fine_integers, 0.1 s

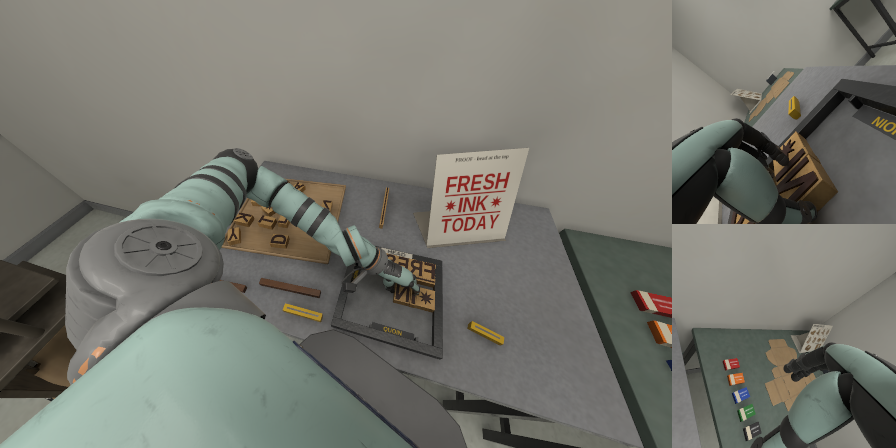R 399 -304 1460, 0 0 -100, 77 -64 0, 81, tips 13 -10 103, 18 89 104, 3 90 105. L 345 42 912, 10 -28 -95, -32 90 -30, 27, tips 13 -12 104, 13 -67 105, 6 -36 62. Base. Head 35 50. Camera 73 45 1472, 49 37 -78, 58 -81 -2
39867,-30414,145957,-28449,-13244,17,8060,1261,-1033,10330,1782,8898,10428,339,8962,10528,34459,4158,91231,-5232,30063,-4612,2735,1267,-1169,10437,1295,-6696,10520,566,-3632,6200,0,0,0,6188,8735

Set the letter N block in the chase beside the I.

39878,-30451,145945,-28452,-13245,19,8060,1258,-1031,10331,1785,8895,10429,337,8960,10529,34669,3817,91290,-5238,30049,-4613,2735,1286,-1182,10439,1300,-6701,10519,567,-3634,6212,1,-2,-1,6178,8723
